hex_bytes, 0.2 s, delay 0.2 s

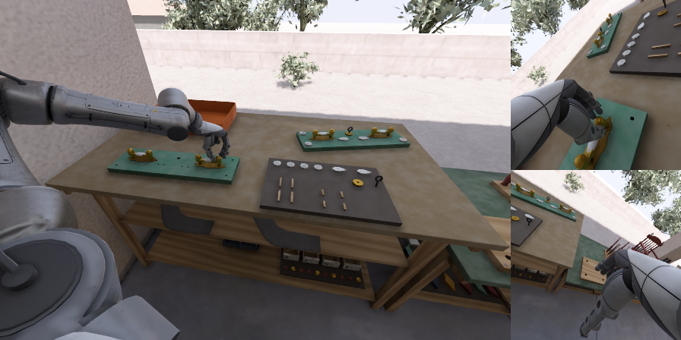R 613 227 83, 0 100 0, 49 0 87, 104, tips 9 -10 133, 25 112 135, 7 113 135, -11 113 131. L -134 414 596, -1 100 -1, -70 -2 -72, 22, tips 15 -31 134, 26 -70 136, 7 -69 135, -11 -44 71. Base. Head 29 39. Camera 482, 0 63 78, 100 0 0

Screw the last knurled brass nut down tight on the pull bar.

8008008008008008000008008008008008008008008008008008008008067FC8087F7811332C90800800800800800800800800800800800800800800800800800
